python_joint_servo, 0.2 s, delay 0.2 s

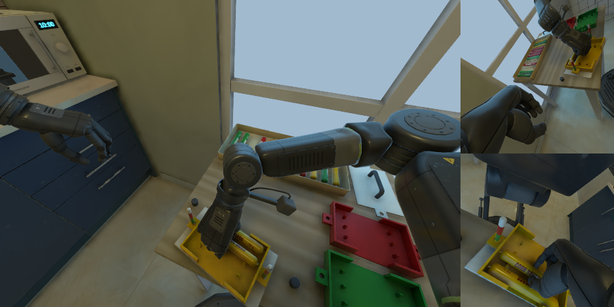R joints 105 24 -99 118 115 -66 -55, 298 -10 833, 12 -12 -99, -78 60 -17, 8, tips 15 31 124, 15 64 125, 6 45 62, -10 42 56, -22 42 51. L joints 90 70 -54 102 114 -86 -32, 447 301 992, 0 0 -100, -37 93 0, 17, tips 15 -30 124, 21 -63 125, 5 -63 125, -12 -63 122, -27 -65 109. Torso joints 187. Base. Head -3 35. Camera 160 -3 1273, 71 -5 -70, -6 -100 1
right.servo_j([1.828, 0.424, -1.726, 2.061, 1.999, -1.145, -0.963])
right.gripper.move(0.008)
right.move_thumb(0.015, 0.031, 0.124)
right.move_index(0.015, 0.064, 0.125)
right.move_middle(0.006, 0.045, 0.062)
right.move_ring(-0.010, 0.042, 0.056)
right.move_little(-0.022, 0.042, 0.051)
left.servo_j([1.565, 1.226, -0.943, 1.782, 1.987, -1.505, -0.566])
left.gripper.move(0.017)
left.move_thumb(0.015, -0.030, 0.124)
left.move_index(0.021, -0.063, 0.125)
left.move_middle(0.005, -0.063, 0.125)
left.move_ring(-0.012, -0.063, 0.122)
left.move_little(-0.027, -0.065, 0.109)
torso.move(0.187)
base.move(0.000, 0.000, 0.000)
head.move(-0.060, 0.614)

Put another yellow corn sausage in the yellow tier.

right.servo_j([1.876, 0.484, -1.708, 2.067, 2.057, -1.163, -0.970])
right.gripper.move(0.010)
right.move_thumb(0.015, 0.030, 0.124)
right.move_middle(0.006, 0.045, 0.064)
right.move_ring(-0.010, 0.042, 0.057)
right.move_little(-0.021, 0.042, 0.051)
left.servo_j([1.565, 1.225, -0.944, 1.783, 1.986, -1.505, -0.565])
left.gripper.move(0.018)
left.move_index(0.021, -0.063, 0.126)
left.move_middle(0.004, -0.062, 0.125)
head.move(-0.058, 0.612)
